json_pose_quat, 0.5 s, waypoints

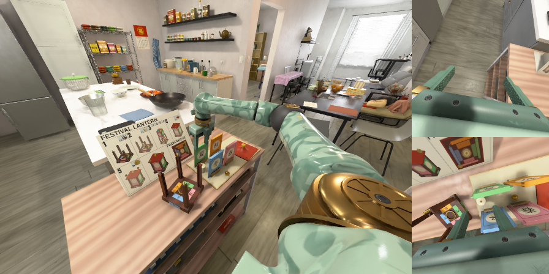R 531 -423 185, 10 0 -99, -1 -100 0, 55. L 466 372 293, 67 0 -74, 0 -100 1, 110. Base. Head -45 33. Camera 138 -63 572, 59 -59 -54, -71 -71 0
{"right": {"position": [0.531, -0.423, 0.185], "rotation": [0.001, 0.999, -0.007, 0.051], "gripper": 0.055}, "left": {"position": [0.466, 0.372, 0.293], "rotation": [0.004, 0.933, 0.003, 0.359], "gripper": 0.110}, "base": [0.000, 0.000, 0.000], "head": [-0.783, 0.574]}

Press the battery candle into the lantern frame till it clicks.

{"right": {"position": [0.528, -0.422, 0.043], "rotation": [0.001, 1.000, -0.008, 0.007]}}
